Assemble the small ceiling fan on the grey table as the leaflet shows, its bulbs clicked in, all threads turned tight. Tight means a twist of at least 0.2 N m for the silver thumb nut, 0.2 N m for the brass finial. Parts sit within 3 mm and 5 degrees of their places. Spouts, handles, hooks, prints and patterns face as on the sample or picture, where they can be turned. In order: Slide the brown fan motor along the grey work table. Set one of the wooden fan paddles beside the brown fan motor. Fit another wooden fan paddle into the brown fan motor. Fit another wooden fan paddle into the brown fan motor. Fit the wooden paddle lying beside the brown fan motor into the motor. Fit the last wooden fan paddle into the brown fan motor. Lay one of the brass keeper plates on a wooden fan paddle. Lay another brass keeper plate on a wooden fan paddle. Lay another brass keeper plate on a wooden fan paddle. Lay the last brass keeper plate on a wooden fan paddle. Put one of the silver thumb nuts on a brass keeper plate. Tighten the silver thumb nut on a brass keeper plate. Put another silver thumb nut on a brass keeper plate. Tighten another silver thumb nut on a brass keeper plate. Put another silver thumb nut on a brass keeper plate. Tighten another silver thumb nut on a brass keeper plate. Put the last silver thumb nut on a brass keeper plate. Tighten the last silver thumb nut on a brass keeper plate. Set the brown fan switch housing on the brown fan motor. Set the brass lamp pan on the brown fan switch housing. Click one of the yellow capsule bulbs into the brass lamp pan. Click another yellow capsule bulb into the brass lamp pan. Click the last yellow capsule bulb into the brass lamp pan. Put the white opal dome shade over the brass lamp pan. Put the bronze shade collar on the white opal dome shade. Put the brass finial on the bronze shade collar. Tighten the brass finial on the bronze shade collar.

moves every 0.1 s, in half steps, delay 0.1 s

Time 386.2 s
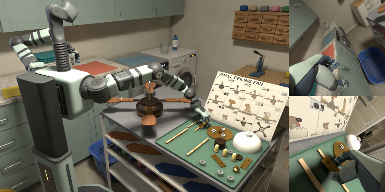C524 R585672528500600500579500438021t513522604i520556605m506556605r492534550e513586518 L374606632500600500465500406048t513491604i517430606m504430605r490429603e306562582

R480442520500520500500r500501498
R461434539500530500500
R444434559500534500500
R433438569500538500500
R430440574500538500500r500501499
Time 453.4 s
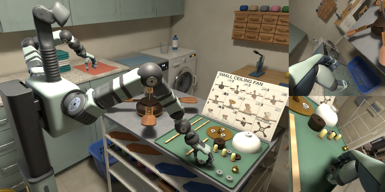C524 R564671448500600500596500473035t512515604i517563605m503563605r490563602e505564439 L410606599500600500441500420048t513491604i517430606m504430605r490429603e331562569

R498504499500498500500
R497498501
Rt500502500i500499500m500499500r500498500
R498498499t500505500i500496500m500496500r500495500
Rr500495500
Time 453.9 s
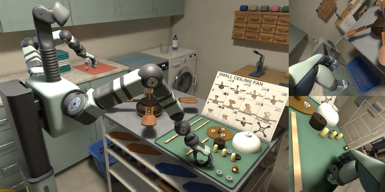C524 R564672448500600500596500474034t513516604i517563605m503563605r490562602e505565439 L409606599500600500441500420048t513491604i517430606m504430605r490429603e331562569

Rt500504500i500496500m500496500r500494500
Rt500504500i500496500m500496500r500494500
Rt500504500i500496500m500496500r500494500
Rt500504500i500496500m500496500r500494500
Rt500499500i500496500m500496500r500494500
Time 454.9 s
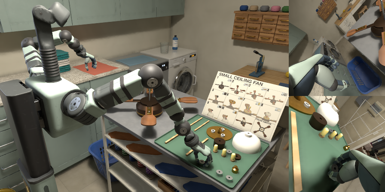C524 R564673448500600500596500474020t513524604i518556605m503557605r490551603e505565439 L409606599500600500441500420048t513491604i517430606m504430605r490429603e331562569

Rt500512497r500499500
hold
hold
R495486504
R490476512500496500500
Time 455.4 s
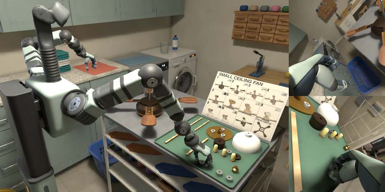C524 R564672448500600500596500474019t513524604i518556605m503556605r490551602e505565439 L409606599500600500441500420048t513491604i517430606m504430605r490429603e331562569

R473466535500484500500
R454462558500472500500
R441458574500466500500
R438458579500464500500
R439458582500462500500e469460511
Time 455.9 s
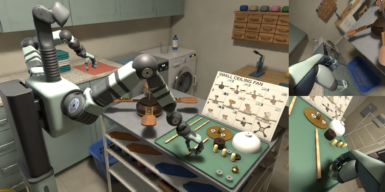C524 R554663461500600500600500494019t513524604i518556605m503556605r490551602e500556441 L409606599500600500441500419048t513491604i517430606m504430605r490429603e331562569

R440458580500464500500e470464510
R438458579500464500500e468466513
R438458579502462501500e466466516
R439458582502462501500e466468516
R439456582500464500500e465472518
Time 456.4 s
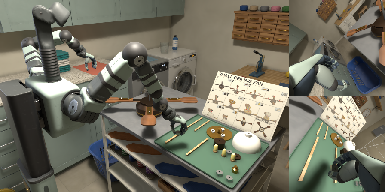C524 R538652482500600500596500528019t513524604i518556605m503556605r490551602e491546444 L409606599500600500441500419048t513491604i517430606m504430605r490429603e331562569

R438458579500464500500
R438458579500462500500
R438458579500462500500
R440458580502464501500
R440458580502464501500m501494498
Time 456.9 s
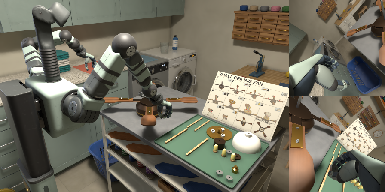C524 R522642504501600500581500558019t513524604i518555605m503556605r490551602e482539449 L409606599500600500441500419048t513491604i517430606m504430605r490429603e331562569

R441458579500464500500
R443462575500462500500
R447474568500464500500
R464500546500470500500
R481524523502476501500
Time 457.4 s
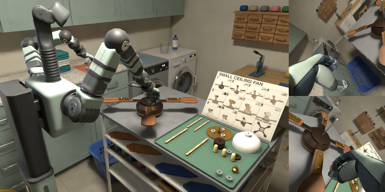C524 R507633523501600499558500581019t513524604i518555605m504556605r490551602e475536454 L409606599500600500441500419048t513491604i517430606m504430605r490429603e331562569

R494522506502486501500
R499510497
hold
hold
R499498497
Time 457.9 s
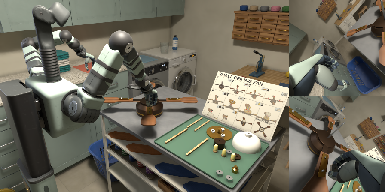C524 R505637525500600500551500586019t513524604i518555605m504556605r490551602e478538456 L409606599500600500441500420048t513491604i517430606m504430605r490429603e331562569

hold
R502500497
R502500497
hold
hold
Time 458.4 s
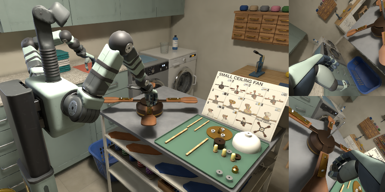C524 R506637525500600500551500586019t513524604i518555605m504556605r490551602e478538456 L409606599500600500441500419048t513491604i517430606m504430605r490429603e331562569

hold
R494518498500500496500
R489536498502500494500t502512497i499493498
R488540500502500494500
R493534500500500496500
R497528498
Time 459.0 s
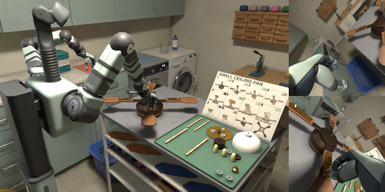C524 R504644525504600500551498586019t514524604i518555605m504556605r490551602e479540460 L409606599500600500441500420048t513491604i517430606m504430605r490429603e331562569

R498522496
R499512497
hold
R500504496
Rt499512496
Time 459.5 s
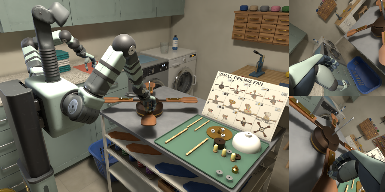C524 R504647526505600500551497586019t514524604i517555605m504556605r490551602e480542463 L409606599500600500441500420048t513491604i517430606m504430605r490429603e331562569

hold
R502504497500500504500t499510497i500494498
R504504498499506509500t499509498i500495499m500496498
R504504498499538509500t499508498
R503504499500572504500i499496499m500497499
R501502498499592502500
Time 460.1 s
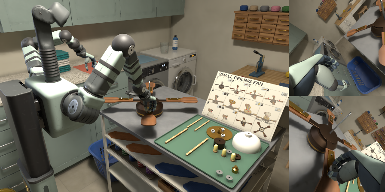C524 R504647526500600500565500576020t513523604i518555605m503555604r490551602e479542465 L409606599500600500441500419048t513491604i517430606m504430605r490429603e331562569

R501502498500596500500
R502504497501598498500t501508498i500497499
R502502497503598499500
R500502496502598501500
R500502496500596500500i500497500e505550553
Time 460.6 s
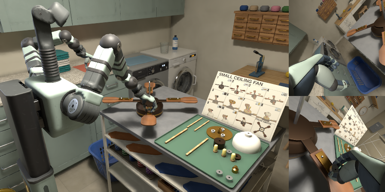C524 R504647526500600500600500501020t512523604i517555605m503556605r490551602e464545483 L409606599500600500441500419048t513491604i517430606m504430605r490429603e331562569

R500504496500596500500
R500504496500598500500
R499502494500598500500
R499502494500590500500
R498502496502558501500
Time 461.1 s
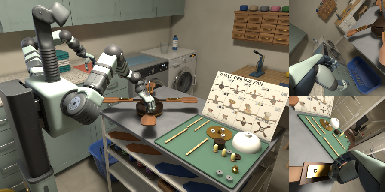C524 R505647526500600500566500425020t512523604i518555605m503556605r490551602e464558496 L409606599500600500441500420048t513491604i517430606m504430605r490429603e331562569

R498502496502524501500
hold
hold
Rt501505499i500497499m500497499
Rt500502500i500499500m500499500
Rt500499500i500501500m500501500
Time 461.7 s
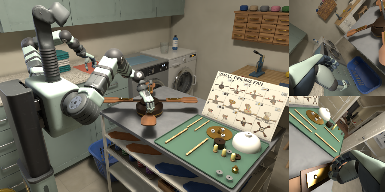C524 R505648526500600500552500414020t513523604i518555605m503556605r490551602e464564499 L409606599500600500441500420048t513491604i517430606m504430605r490429603e331562569

Rr500501500
Rt500499500i500501500m500501500r500502500
Rt500499500i500501500m500501500
Rt500497500i500503500m500503500r500504500
Rt500495500i500506500m500505500r500506500
Rm500504500r500509500
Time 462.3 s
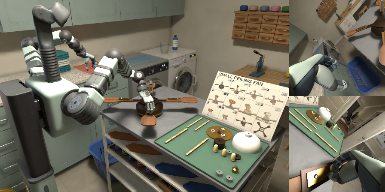C524 R505648526500600500552500414025t513521604i518558606m503558605r490553602e464564499 L409606599500600500441500419048t513491604i517430606m504430605r490429603e331562569

Ri500503500r500508500
hold
R502494497i500499500
R503490495500494500500t500498500i500501500m500501500r500502500
R502492494500458500500t500495500i500504500m500505500r500505500
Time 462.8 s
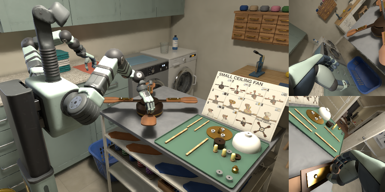C524 R505648526500600500552500414033t513517604i518563606m503562605r490562603e464564499 L409606599500600500441500420048t513491604i517430606m504430605r490429603e331562569

R500496496500420500500t500494500i500505500m500505500r500505500
R498498496500402500500
R497498498500400500500
R498500499500398500500
R498500499500398500500
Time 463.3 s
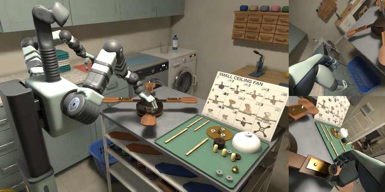C524 R505647525500600500593500464044t512511604i518567606m503567605r490568603e465551489 L409606599500600500441500420048t513491604i517430606m504430605r490429603e331562569

R498500499500398500500
R499498497501398498500
R499498497501396498500
R500500496500398500500
R500500496500398500500e587516404
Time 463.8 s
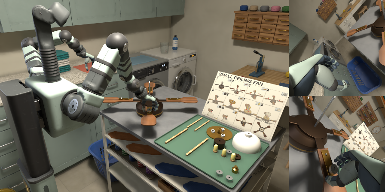C524 R504647526500600500584500554044t512511604i518567606m503567605r490568603e474542472 L409606599500600500441500420048t513491604i517430606m504430605r490429603e331562569

R501500498500396500500
R501500498500396500500
R499500497500394500500
R498500496500396500500
R499500497501396498500t500502500i500498500m500499500r500498500
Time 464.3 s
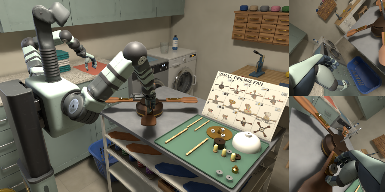C524 R504647526499600499507501600044t512511604i518567606m503567605r490568603e492548452 L409606599500600500441500420048t513491604i517430606m504430605r490429603e331562570

R499498497501396498500t500506500i500495500m500495500r500495500
R499500497500396500500
R498500496498396499500t500502500i500499500m501500500
R498500496498396499500t500506499i500497499m500499500
R498498496498398499500t500499500i500499500m500501500
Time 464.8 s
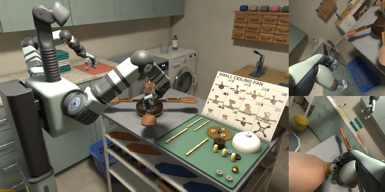C524 R504647526500600500424500564035t513516604i518563606m503563605r490563603e497558460 L409606599500600500441500420048t513491604i517430606m504430605r490429603e331562569

R498498496499404502500t500503500i500497500m500498500
R499498494499440502500t501506500i500495500m500497500
R499500494500476500500t500499500i499500500m500500501
Rt500498500i500502500m500499500
Rt500499500i500499500m500499500r500498500
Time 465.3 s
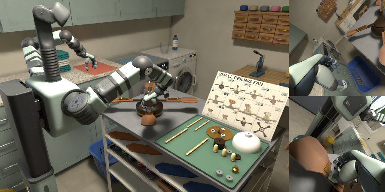C524 R504647526500600500400500505028t513520604i518559605m503562605r490563603e497566473 L409606599500600500441500420048t513491604i517430606m504430605r490429603e331562569

Rt500504501i500495500m500495500r500494500
Rt500504500i500495500m500495500
Rt500504500i500495500m500495500r500494500
Rt500505500i500495500m500495500r500494500
R499498497t500499500i500499500m500495500r500494500
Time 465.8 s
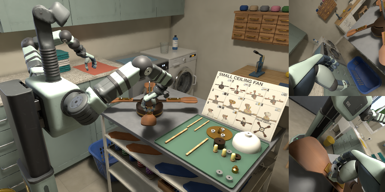C524 R504647525500600500400500505023t513521604i518556605m503557605r490557603e497566473 L409606599500600500441500420048t513491604i517430606m504430605r490429603e331562569

Rm500495500r500494500
Rt500504499i500497499m500499499
Rt500509498i500494498m500498498
Rt500507499i500495499m500499499
Rm500498499
Rm500497499
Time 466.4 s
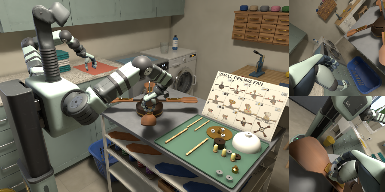C524 R504647525500600500400500506020t513522605i518555606m503555605r490549603e497566473 L409606599500600500441500420048t513491604i517430606m504430605r490429603e331562569

Ri499495499
Rt500506499
hold
R499498497500508500500
R498498499500542500500
R500498500500580500500t500507498i500494498
R498498499502598501500
R497496501502602501500t500508498e501462432
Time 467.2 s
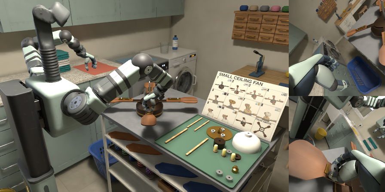C524 R504647525500600499409500542020t513523605i518555605m503555605r490549603e497562467 L409606599500600500441500420048t513491604i517430606m504430605r490429603e331562569

R499496502500604500500
R502498501501602498500
R502498501501602498500t501509498
R502496501503604499500
R503496499503604499500
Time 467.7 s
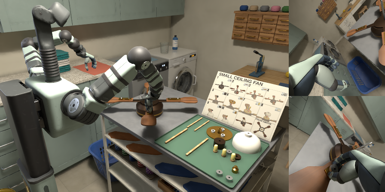C524 R504647526500600499480501598020t512522604i518554605m503555605r490549603e495552453 L409606599500600500441500419048t513491604i517430606m504430605r490429603e331562569

R503496499501604498500
R503496499500602500500
R503496499500602500500
R501496498503602499500
R502496497503604499500
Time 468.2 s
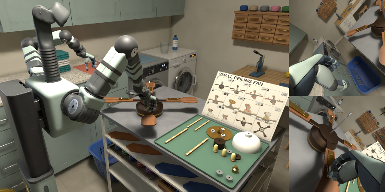C524 R504647526499600499567501575020t512523604i518554605m503555605r490549603e482543462 L409606599500600500441500419048t513491604i517430606m504430605r490429603e331562569

R504496498503604499500
R505496496500606500500
R503496495500604500500t502508498
R503496495501604498500
R503496495501604498500
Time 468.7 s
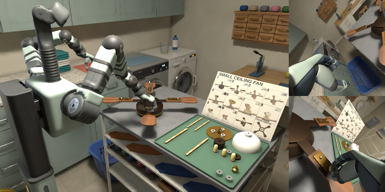C524 R505647526499600500600501490020t512522604i518554605m503555605r490549603e466546484 L409606599500600500441500419048t513491604i517430606m504430605r490429603e331562569

R502496494500604500500
R502498494500604500500
R502498494500596500500
R499498494502560501500
R498498496502522501500
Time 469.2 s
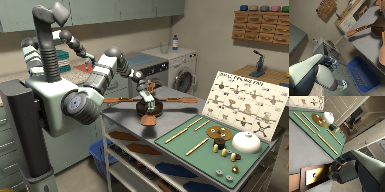C524 R505647526500600500555500416020t512522604i518553605m503555605r490549603e464561498 L409606599500600500441500420048t513491604i517430606m504430605r490429603e331562569

hold
hold
hold
hold
Rt501504499i500497500m500499500
Rt500499500i500499500m500499500
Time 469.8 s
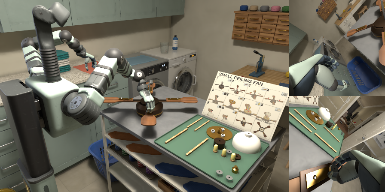C524 R505647526500600500552500415020t513522604i518554605m503555605r490549603e464563499 L409606599500600500441500419048t513491604i517430606m504430605r490429603e331562569

Ri500501500m500501500r500501500
Rt500499500
R499498497t500499500i500501500m500501500r500502500
Rt500499500i500501500m500502500r500502500
Rt500495500i500505500m500505500r500506500
Ri499507500m500505500r500509500
Ri499505500r500511500
Rt500499500
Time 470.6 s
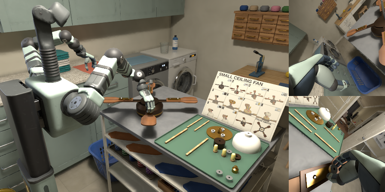C524 R505647526500600500552500415032t513517604i518561606m503561606r490557603e464563499 L409606599500600500441500419048t513491604i517430606m504430605r490429603e331562569

hold
Rr500501500
R500498496500478500500t500498500i500503500m500503500r500502500
R499498494500438500500t500495500i500506500m500506500r500505500
R497498493501410498500
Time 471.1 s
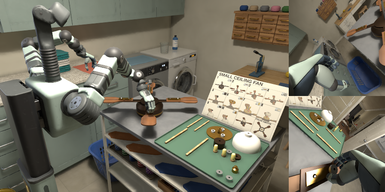C524 R505647526500600500561500421035t513516604i517563606m503563606r490564603e464562498 L409606599500600500441500420048t513491604i517430606m504430605r490429603e331562569

R495498497501400498500
R494498498500398500500
R497498498500398500500t500499500e519456443
R498500499500396500500
R500500500500398500500
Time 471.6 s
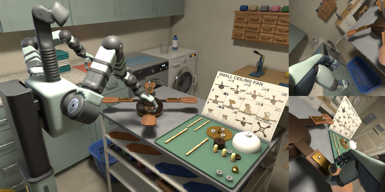C524 R504646525500600500600500501044t513512604i517568605m503568606r490568603e465547485 L409606599500600500441500420048t513491604i517430606m504430605r490429603e331562569

R499500497500398500500
R500498496500398500500
R500498496500398500500
R499500497500398500500
R499500497500396500500
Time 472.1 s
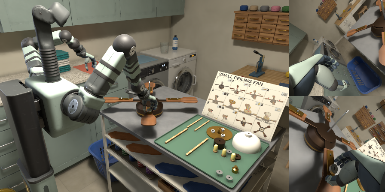C524 R504646525499600499559501580044t513511604i517568605m503568606r490568603e480543464 L409606599500600500441500420048t513491604i517430606m504430605r490429603e331562569

R501500498500396500500
R499500497501396498500
R498500499501396498500
R498498499500396500500t500504500i500497500m500496500r500496500
R499498497500396500500t500505500i500495500m500494500r500495500
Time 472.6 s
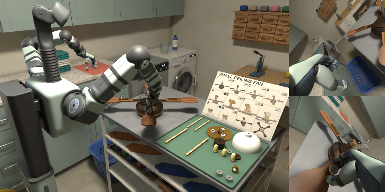C524 R503646526500600500470500595044t513511604i517568605m503568606r490568603e494551452 L409606599500600500441500419048t513491604i517430606m504430605r490429603e331562569

R498500496500398500500i500495500
R498500496500396500500t500504500m500499500
R498498496498398499500t499500500m500499500
R498498496498398499500t500501500
R498500496498420499500
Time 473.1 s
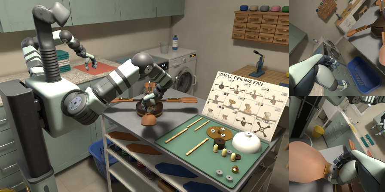C524 R504646526501600500405501532034t513516605i517563606m503563606r490563603e497561465 L409606599500600500441500420048t513491604i517430606m504430605r490429603e331562569

R499500497499460502500
hold
R499498494500500500500
Rt500503500i500496500m500496500r500496499
Rt500505500i500494500m500494500r500494499
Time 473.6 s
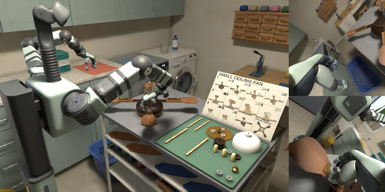C524 R504646525500600500400500505033t513517604i517562606m503562606r490563603e497566473 L409606599500600500441500420048t513491604i517430606m504430605r490429603e331562569

hold
Rt500499500i500494500m500494500r500495500
Ri500494500m500494500r500496500
Ri500494500m500494500r500496500
Ri500494500m500494500r500496500
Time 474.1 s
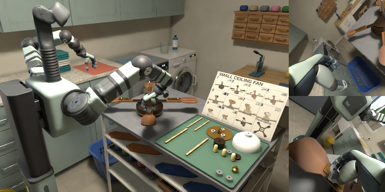C524 R504647525500600500400500506023t513518605i517554606m503553606r490555602e497566473 L409606599500600500441500420048t513491604i517430606m504430605r490429603e331562569

Rt500504499i500498499m500499499r500494500
Rt500509498i500496498m500499498r500493500
Rt500511498i500496498m501498498
R501498498500522500500t500508499
R499498497502562501500t500506499
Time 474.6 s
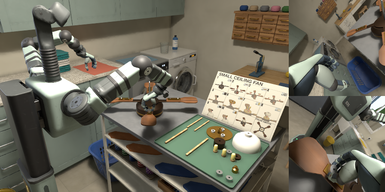C524 R504647526500600499400500507021t513519604i518552605m503552605r490547602e497566473 L409606599500600500441500420048t513491604i517430606m504430605r490429603e331562569

R499498497503592499500e509464433
R499498497501602498500
R499498497500604500500
R501500498502604501500t501506499m500495498
R501500498502602501500t502507499i500495499
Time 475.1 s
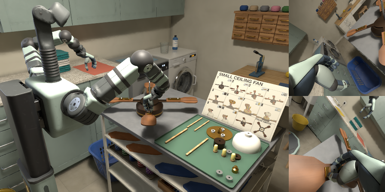C524 R503646526500600499438500579020t512520604i518552605m504553606r490546602e497557458 L409606599500600500441500419048t513491604i517430606m504430605r490429603e331562569

R501498498500604500500
R500498496500604500500
R500500496500604500500i499494498m500494498
R500500496500602500500
R499500494500602500500
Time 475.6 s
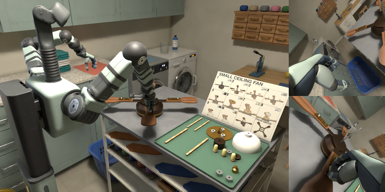C524 R504647526499600500527500596019t513521604i518552606m504554606r490546602e491548453 L409606599500600500441500419048t513491604i517430606m504430605r490429603e331562569

R499498494500602500500
R499498494500602500500
R499500494500604500500
R499500494500606500500e441518590
R497498493500604500500
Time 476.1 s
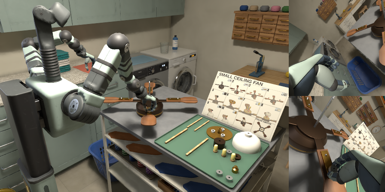C524 R504647526500600501593500537019t514522604i518553606m503554606r490546602e473543473 L409606599500600500441500420048t513491604i517430606m504430605r490429603e331562569

R497500493499604502500
R497500493499606502500
R497498493499606502500
R496498495499604502500
R496498495499604502500t498506499
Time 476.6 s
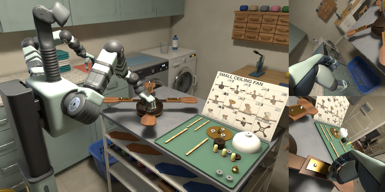C524 R505647525500600501585500447020t515520604i518552606m504552606r490546602e465552490 L409606599500600500441500420048t513491604i517430606m504430605r490429603e331562569

R493500496500582500500t498506499i500495498m500496498
R494500498500540500500t498505499i500496499
R494498498t499506499
Rt500507498i499495498m500495498
Ri499494498
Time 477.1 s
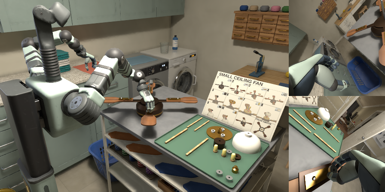C524 R505647525501600500551500414020t513520604i518552606m503553606r490546602e464563499 L409606599500600500441500420048t513491604i517430606m504430605r490429603e331562569

Rt500503499i500497499m500497499
Rt499500500i501500500m501500500
Rt500499500i500501500m500501500r500501500
Rm500501500
Rt500498500i500501500m500501500r500502500
Rr500502500
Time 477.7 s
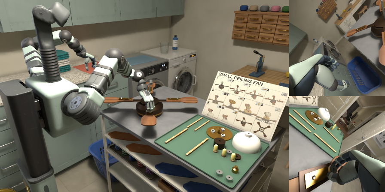C524 R505647525501600500552500414023t514519604i518555606m503555606r490547602e464563499 L409606599500600500441500419048t513491604i517430606m504430605r490429603e331562569

Rt500495500i500504499m500505499r500506500
Rt499495500i499509499m500509499r500510500
Rt499497500i499509499m500508499r500513500
Rt499500500i499505500m500504500
R500500496500478500500t499500500i500502500m500502500r500507500
